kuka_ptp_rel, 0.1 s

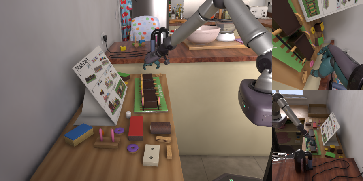R joints 47 49 16 84 -52 1 -16, 611 -396 86, 10 -60 -79, 97 23 -4, 42, tips 15 7 124, 15 86 126, 6 43 74, -10 40 66, -21 39 60. Torso joints 644. Base. Camera 355 858 494, 26 -88 -40, -96 -26 -4

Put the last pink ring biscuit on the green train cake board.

PTP_REL {A1 -0.65, A2 2.05, A3 -0.61, A4 -3.59, A5 1.68, A6 2.50, A7 1.60}
